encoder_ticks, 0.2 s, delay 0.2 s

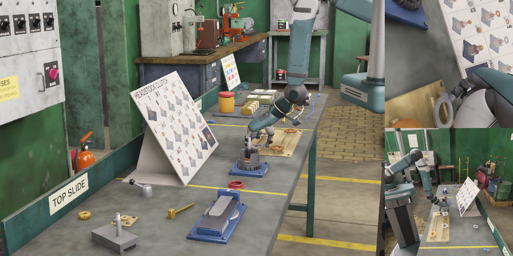R joints -60 53 123 -38 -34, 307 419 18, 38 -2 -93, 6 100 0, 36, tips 15 12 124, 15 84 126, 6 43 72. Torso joints 778. Base. Camera -1414 890 543, 96 -13 -25, -14 -99 -2
1362,2655,3445,1611,1662,36,15,12,124,15,84,126,6,43,72,778,0,0,2048

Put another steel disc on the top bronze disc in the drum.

1362,2645,3450,1617,1668,38,15,11,124,15,83,126,6,43,74,778,0,0,2048
